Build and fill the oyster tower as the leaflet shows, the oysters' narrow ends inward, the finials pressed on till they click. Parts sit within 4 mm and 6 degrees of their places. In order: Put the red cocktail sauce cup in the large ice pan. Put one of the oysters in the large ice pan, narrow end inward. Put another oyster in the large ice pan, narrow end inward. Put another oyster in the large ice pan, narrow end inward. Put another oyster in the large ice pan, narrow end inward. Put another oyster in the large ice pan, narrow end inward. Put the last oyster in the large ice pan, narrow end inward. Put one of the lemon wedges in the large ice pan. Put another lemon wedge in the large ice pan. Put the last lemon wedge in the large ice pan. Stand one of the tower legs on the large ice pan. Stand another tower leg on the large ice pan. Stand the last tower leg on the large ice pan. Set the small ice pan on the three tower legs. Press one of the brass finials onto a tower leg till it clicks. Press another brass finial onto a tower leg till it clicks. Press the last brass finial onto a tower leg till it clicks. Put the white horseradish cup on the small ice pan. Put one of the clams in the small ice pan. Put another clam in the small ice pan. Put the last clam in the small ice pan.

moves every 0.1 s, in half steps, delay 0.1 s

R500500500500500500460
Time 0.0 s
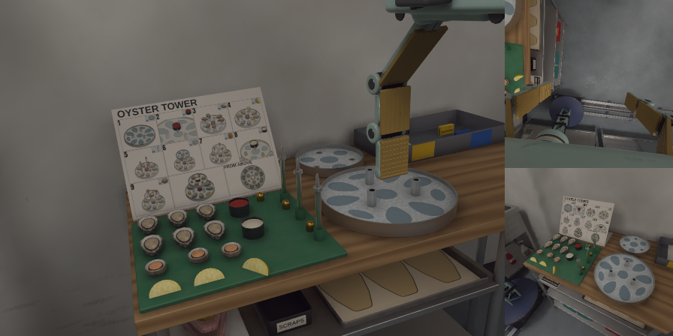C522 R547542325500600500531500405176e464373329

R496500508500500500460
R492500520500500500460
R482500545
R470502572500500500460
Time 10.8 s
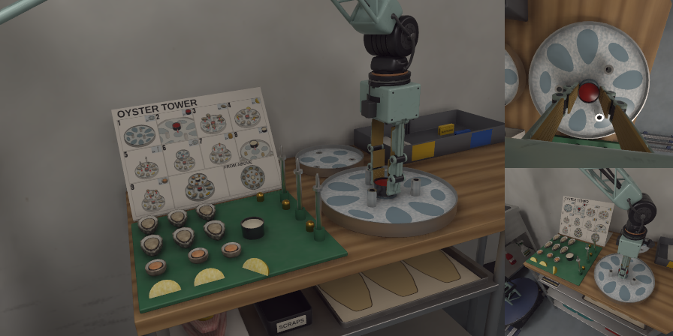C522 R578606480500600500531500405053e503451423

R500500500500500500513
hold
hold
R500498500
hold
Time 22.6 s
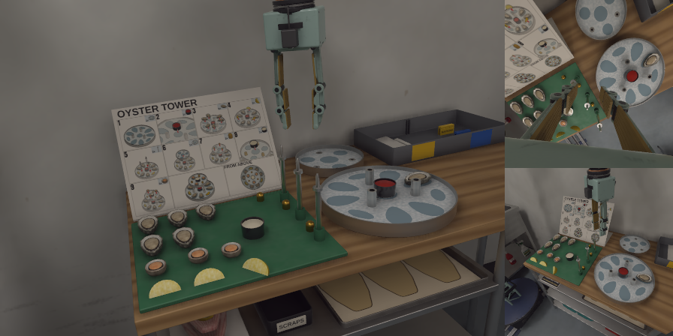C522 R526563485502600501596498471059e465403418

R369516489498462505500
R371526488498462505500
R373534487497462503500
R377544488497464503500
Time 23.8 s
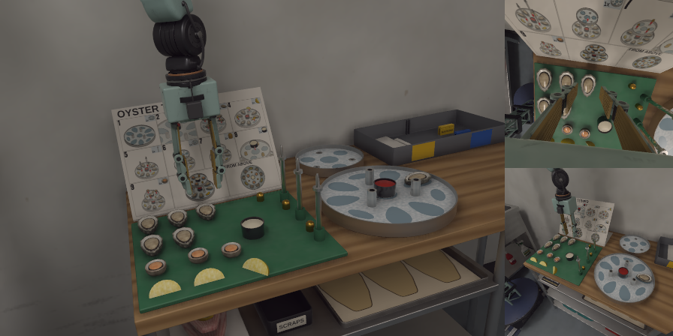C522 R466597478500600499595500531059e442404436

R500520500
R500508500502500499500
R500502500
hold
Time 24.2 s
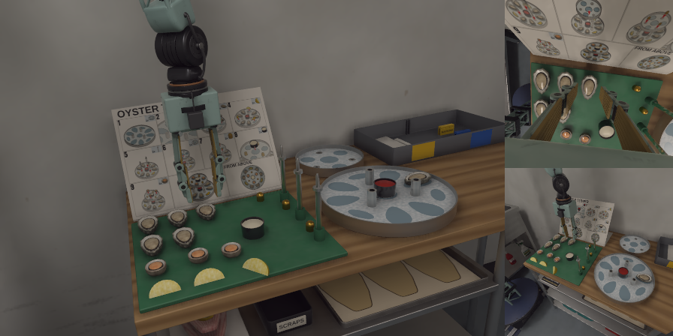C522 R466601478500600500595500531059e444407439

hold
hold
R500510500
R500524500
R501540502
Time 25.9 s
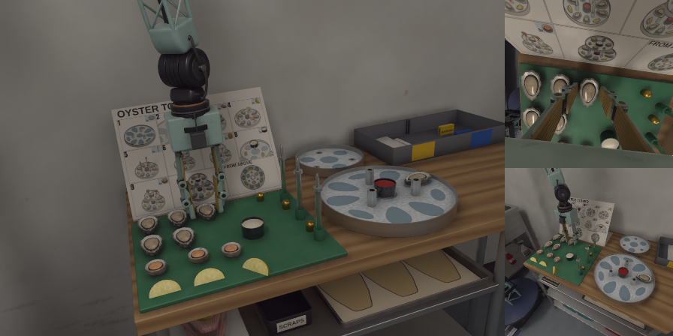C522 R466612478500600500595500531053e447416445

hold
R500496500
R500484500
R502466499
R504434501
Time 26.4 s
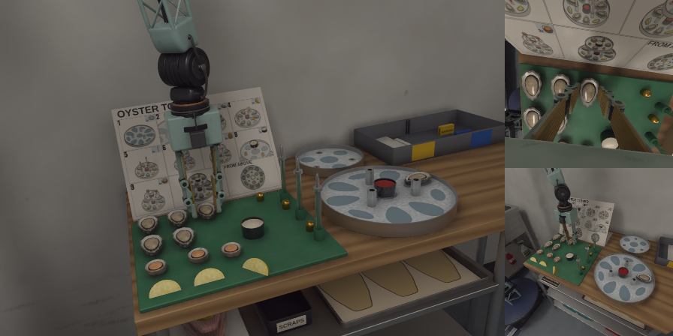C522 R466611478500600500595500530048e447415444

R511404502
R532382508498504501500
R553380511498508501500
R576392518499514503500
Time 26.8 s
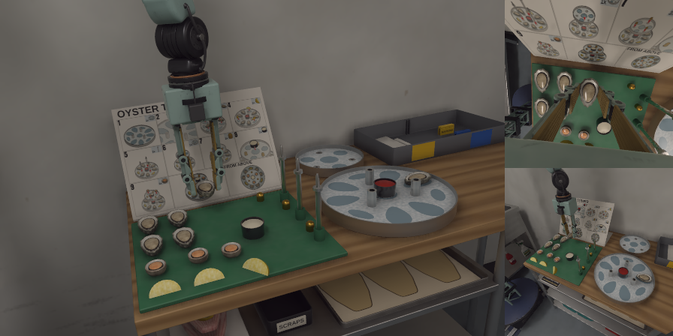C522 R469593479501600501596499530048e443403434

R595404522498516501500
R614424523498518501500
R624440527500520500500
R631460528500522500500
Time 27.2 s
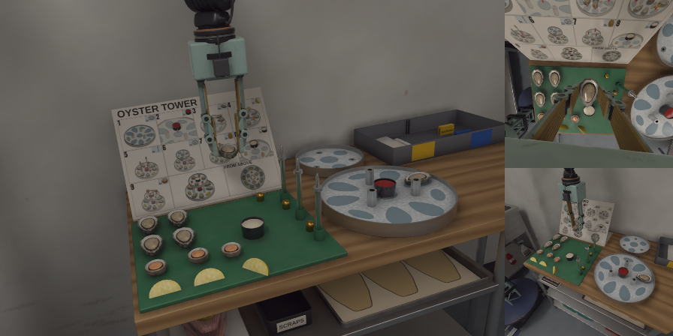C522 R487573483499600500598501519048e446395423

R635472529499522498500
R638486530499522496500
R640496529501522496500
R638508530501522496500
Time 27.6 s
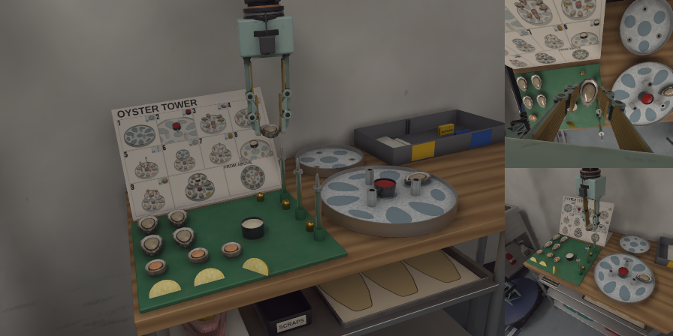C522 R514566489498600499600502504048e459402423

R640516529502522495500
R638526530502522495500
R638534530502522495500
R635546529502522495500
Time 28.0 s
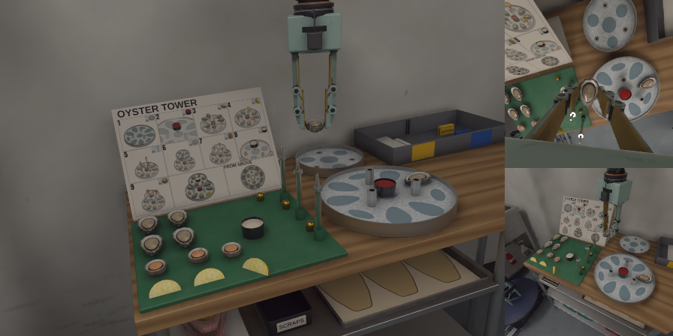C522 R542568496498600499599502488048e475418426

R629556529502520495500
R621564525502518495500
R613572526502518495500
R598580521502516493500
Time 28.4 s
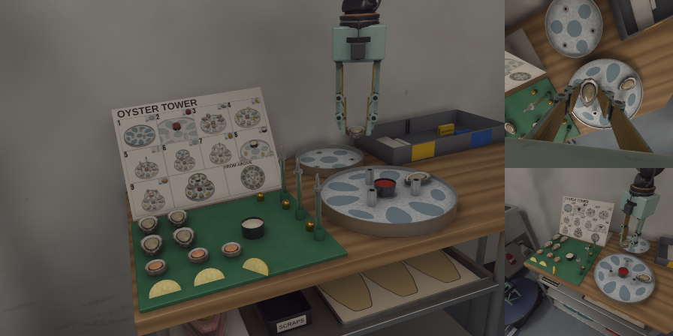C522 R568577502497600499597503474048e491443431

R587590518504514492500
R567596517504510494500
R549596513502508495500
R528584507
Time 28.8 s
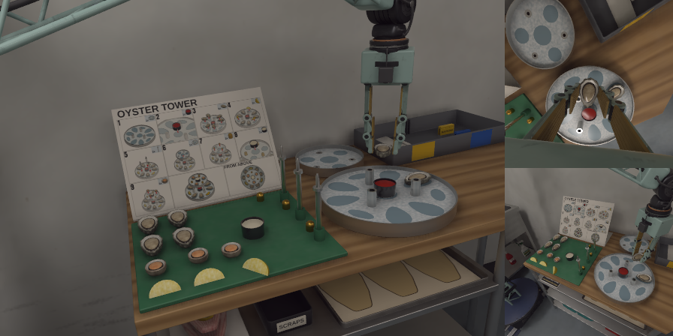C522 R585594506498600499594502465048e502470434

R512564504502502495500
R504540501
R500522500
R500510500
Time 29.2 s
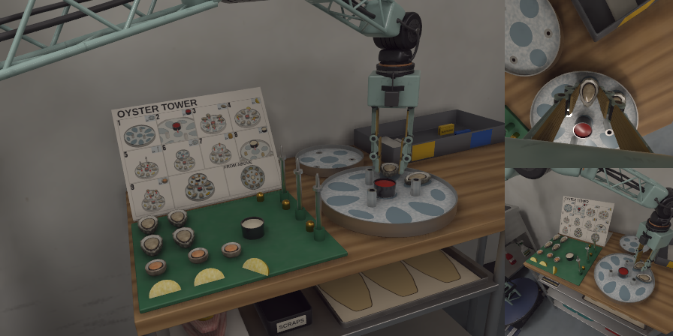C522 R589607506499600499593501463048e505482435

hold
R500502500
hold
hold
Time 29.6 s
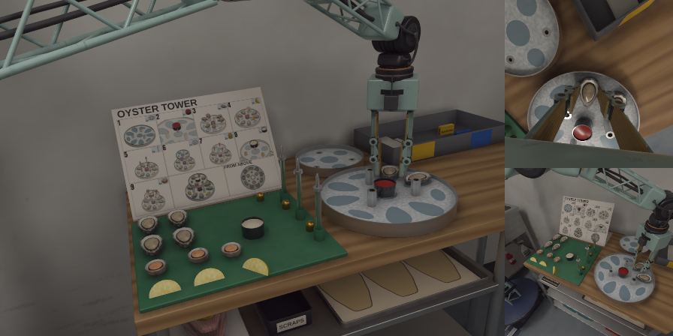C522 R589608506500600500593500463048e505482435

R500500500500500500511
hold
hold
hold
hold
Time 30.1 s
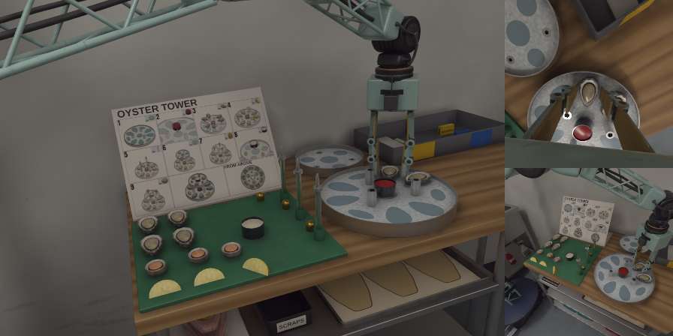C522 R589608506500600500593500463059e505482435

hold
R500494500
R500480500
R496454499
R490424497500498500500
R475402494500496500500
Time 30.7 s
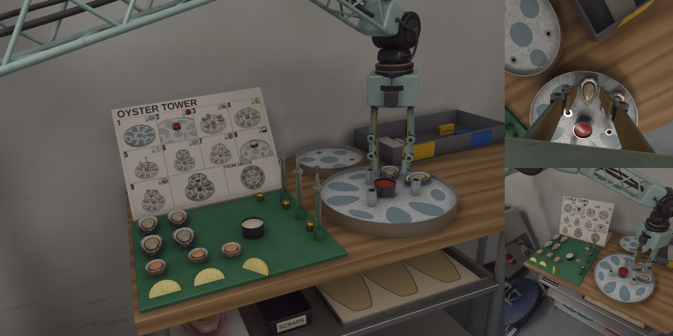C522 R589602506500600500593500463059e503474434

R456394488500494500500
R435398483498490501500
R418410478498488501500
R406426474499486503500
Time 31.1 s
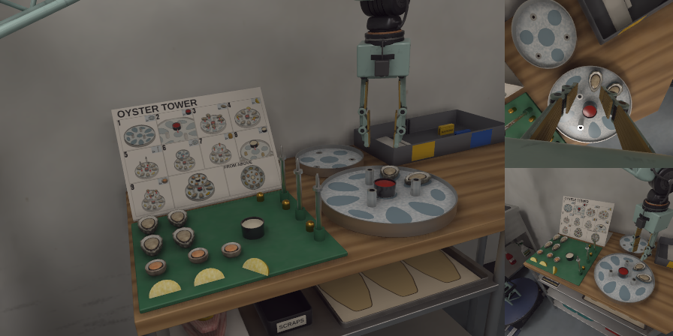C522 R580584504501600501594499467059e497454432

R393438472497484503500
R383448469497484503500
R374462468498482505500
R371474465496482506500
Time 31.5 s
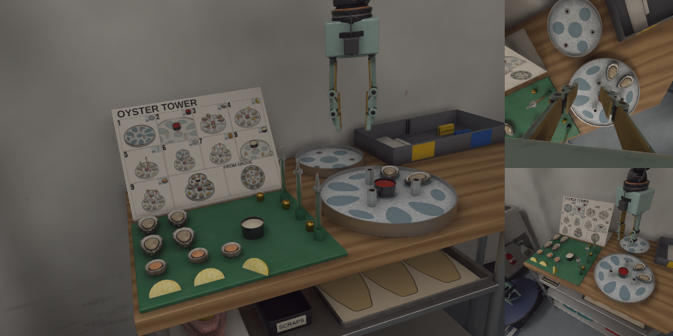C522 R560571498502600502597498477059e483427427

R372484467496482506500
R370492467496482506500
R371498465498480505500
R371506465498480505500
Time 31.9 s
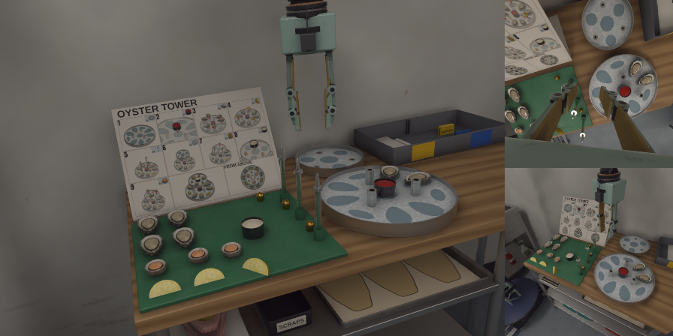C522 R533566491502600502599498490059e468409422

R371512465496482506500
R370516467496482506500
R372522467497480503500
R372530467497480503500
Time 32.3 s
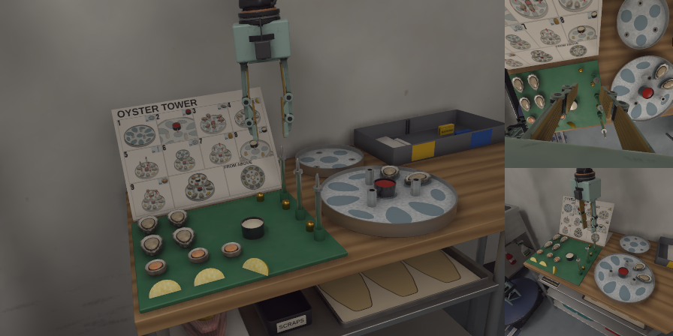C522 R504569482502600501600498505059e451395420

R374536466498482505500
R376542467498482505500
R379548468498482505500
R383556469498482505500
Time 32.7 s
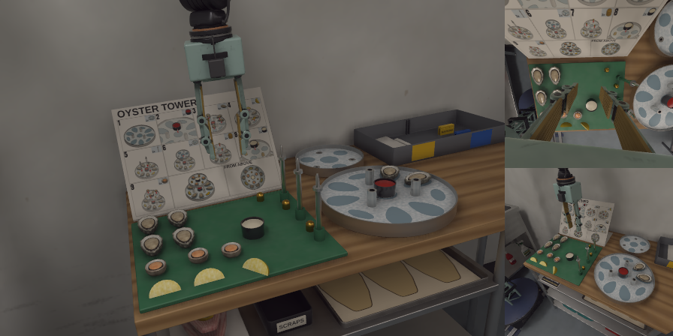C522 R481575476502600501599498517059e443392421

R390566471498484505500
R401572471498486505500
R421574479499488503500
R447570487499492503500
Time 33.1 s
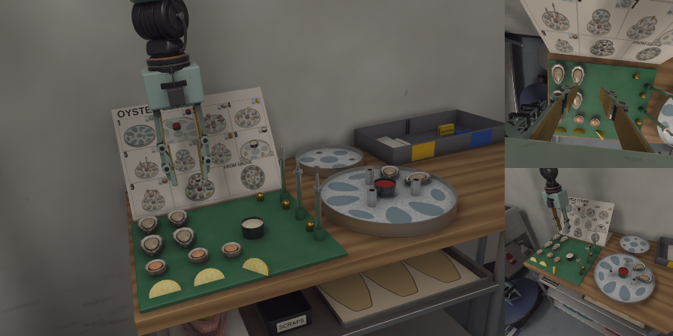C522 R458587469501600501596499528059e435394429

R470558492
R486542496499498504500
R496524499
R500512500
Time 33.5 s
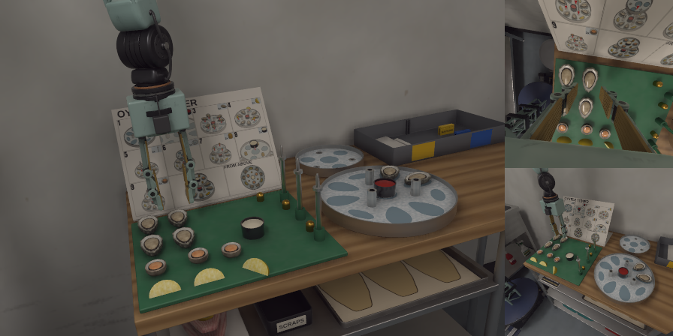C522 R450600467500600500595500532059e436402438

hold
R500502500
hold
hold
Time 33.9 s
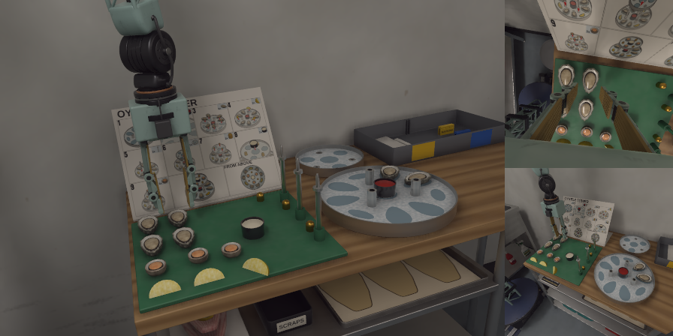C522 R451601467500600500595500532059e436403438

B500498500
B500488500
B500473500
B500460500
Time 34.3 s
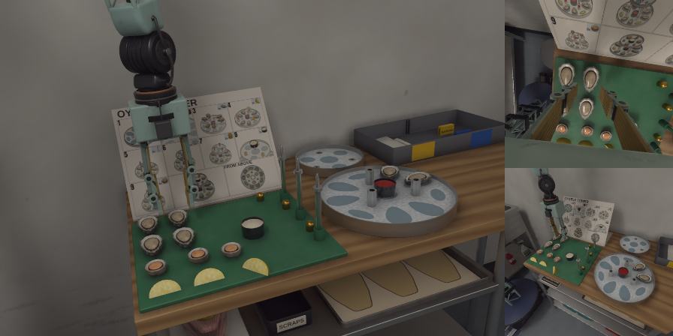C522 R452601463500600499595500532059e437403434

B500457500
B500465500
B499480500
hold
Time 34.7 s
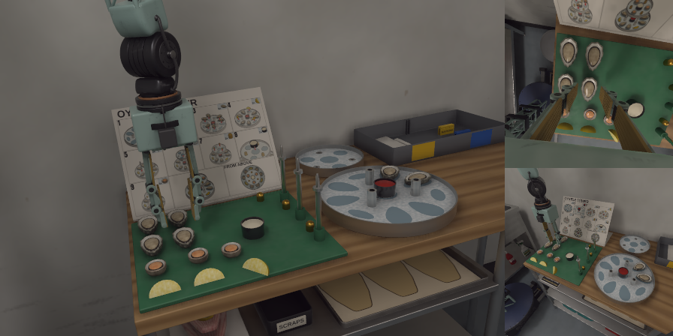C522 R456601449500600501595500532059e442403422

hold
hold
hold
hold
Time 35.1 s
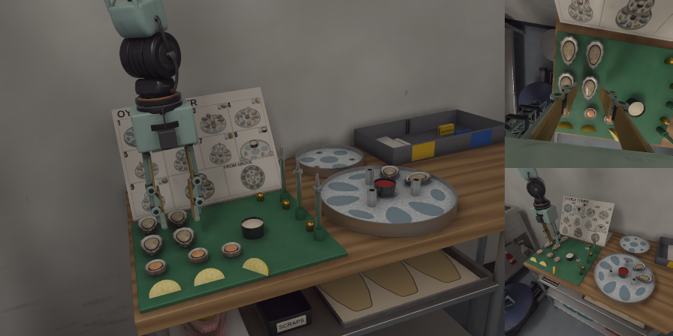C522 R456601449500600500595500532059e442403420

R500500500
hold
hold
R501512502
R503524501
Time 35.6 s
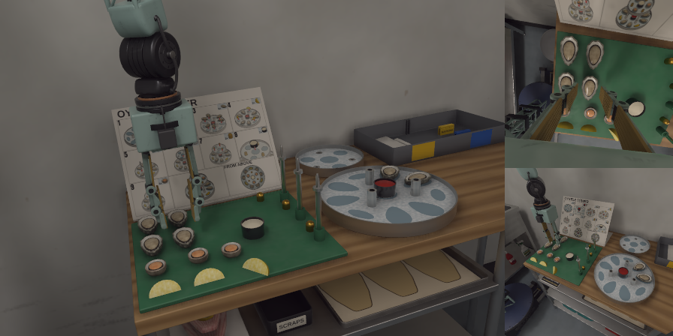C522 R456601449500600500595500532059e442403420

R503540501500502500500
R503546501
R500542500
R500528500
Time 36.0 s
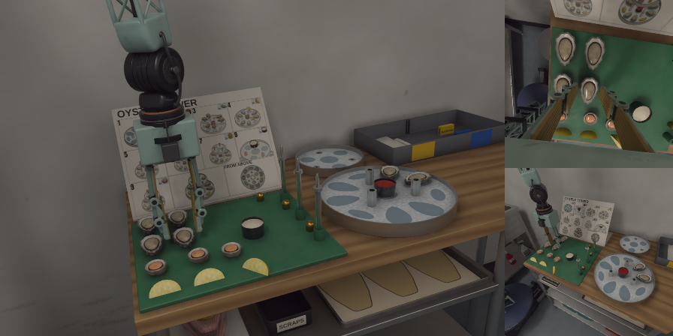C522 R457610450499600500595501531059e445411426

R499514498
R500506500
hold
hold
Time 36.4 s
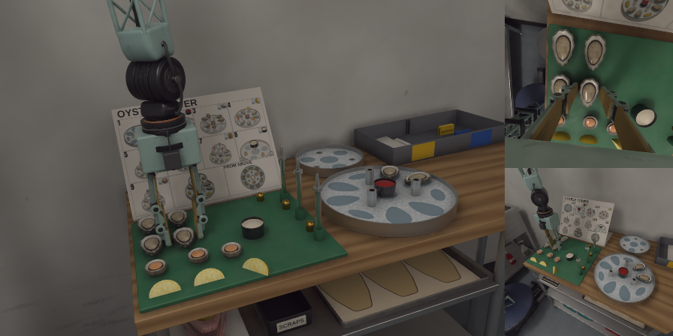C522 R457612450500600500595500531059e446412428

R500500500500500500486
hold
hold
hold
R500498500
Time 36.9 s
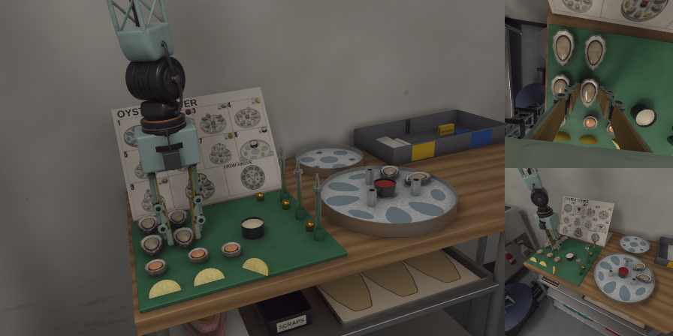C522 R456612450500600500595500531048e446412428

R500486500
R500470500
R506440500500504500500
R515414501500508500500
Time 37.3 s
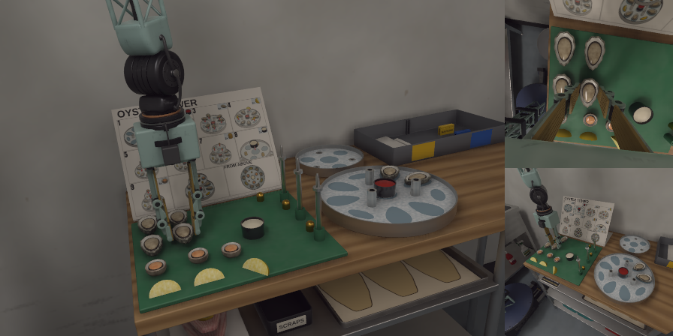C522 R457606450500600501595500530048e444407423

R537396502498520501500
R560394502498534501500
R582406503498546501500
R595418505500554500500
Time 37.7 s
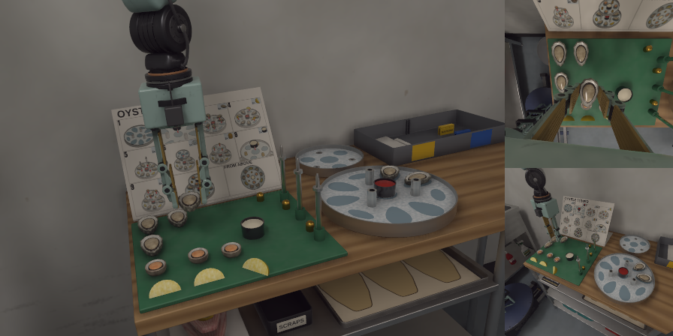C522 R465587450500600501599500514048e442396412

R604436506500558500500
R608448505497560499500
R610458506499562498500
R613464507499564496500
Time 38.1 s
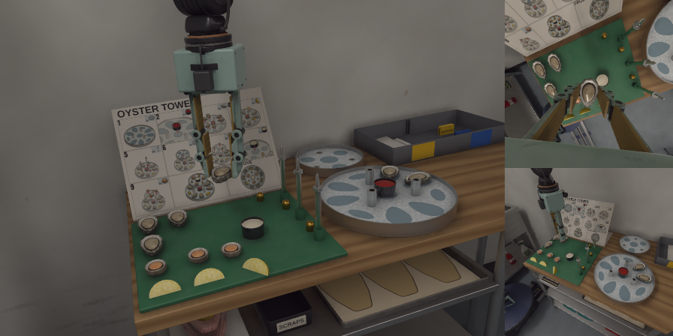C522 R489573451498600500595502467048e451390399

R612472505499564496500
R612478505499564496500
R612484505501564496500
R614488505501564496500
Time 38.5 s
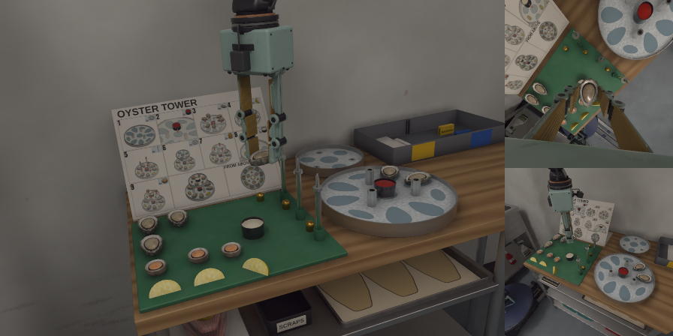C522 R509568453498600500574501433048e459393396

R614494505501564496500
R614500505501564496500
R615504506501564496500
R615508506501564496500
